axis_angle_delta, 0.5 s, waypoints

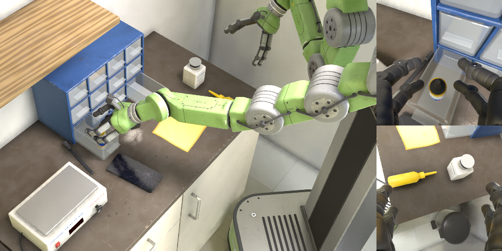R 239 -357 190, 55 12 -83, 48 -85 20, 126, tips 18 -74 147, 18 74 147, -18 74 147, -18 -74 147. L 727 -124 105, 73 -27 -62, -36 -93 -1, 50, tips 19 33 147, 18 -33 147, -18 -31 146, -18 30 146. Camera 683 964 1405, -14 -63 -77, -99 13 7

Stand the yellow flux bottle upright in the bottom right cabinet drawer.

right position: 0.6 0.5 -0.9; rotation: -0.24 0.13 0.96 8.1; gripper: 11.0; thumb: 0.0 1.2 0.0; index: 0.0 -1.2 0.0; middle: 0.0 -1.2 0.0; ring: 0.0 1.2 0.0
left position: -1.3 0.5 1.6; rotation: -1.00 -0.08 -0.05 0.5; gripper: 5.1; thumb: 0.0 0.0 0.0; index: 0.0 0.0 0.0; middle: 0.0 -0.2 0.0; ring: 0.0 0.2 0.1
